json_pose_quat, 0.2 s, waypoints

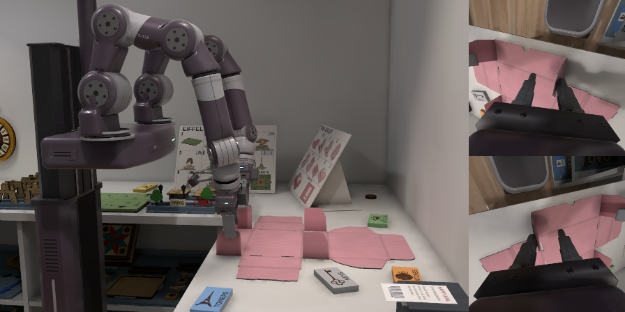R 348 -108 840, 1 37 -93, -1 93 37, 44. L 347 105 841, 1 -36 -93, 1 93 -36, 44. Base. Camera 551 -1348 1208, -15 98 -15, 99 15 -2
{"right": {"position": [0.348, -0.108, 0.840], "rotation": [0.004, -0.002, 0.982, 0.190], "gripper": 0.044}, "left": {"position": [0.347, 0.105, 0.841], "rotation": [0.003, 0.004, 0.983, -0.185], "gripper": 0.044}, "base": [0.000, 0.000, 0.000]}

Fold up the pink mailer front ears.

{"right": {"position": [0.349, -0.084, 0.838], "rotation": [0.002, -0.002, 0.972, 0.236]}, "left": {"position": [0.348, 0.081, 0.839], "rotation": [0.005, 0.004, 0.973, -0.230]}}
